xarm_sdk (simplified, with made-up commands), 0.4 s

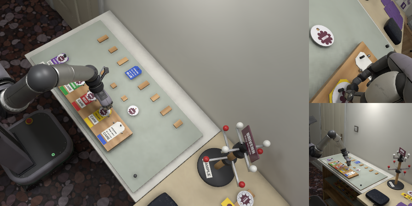R 399 -325 82, 0 1 -100, -1 -100 -1, 5, tips 13 26 104, 13 50 105, 5 37 59, -8 35 53. Base. Camera 110 -797 1314, 35 25 -90, 76 -64 11
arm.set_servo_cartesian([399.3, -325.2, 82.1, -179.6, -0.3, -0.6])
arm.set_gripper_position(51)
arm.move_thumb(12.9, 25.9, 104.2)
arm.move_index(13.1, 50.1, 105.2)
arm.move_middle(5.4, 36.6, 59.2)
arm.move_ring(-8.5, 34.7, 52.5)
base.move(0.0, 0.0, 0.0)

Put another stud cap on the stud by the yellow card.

arm.set_servo_cartesian([399.1, -326.8, 77.4, -179.8, -0.1, -0.6])
arm.set_gripper_position(0)
arm.move_thumb(13.2, 28.7, 103.6)
arm.move_index(13.1, 47.5, 104.4)
arm.move_middle(5.4, 36.5, 59.0)
arm.move_ring(-8.5, 34.7, 52.4)
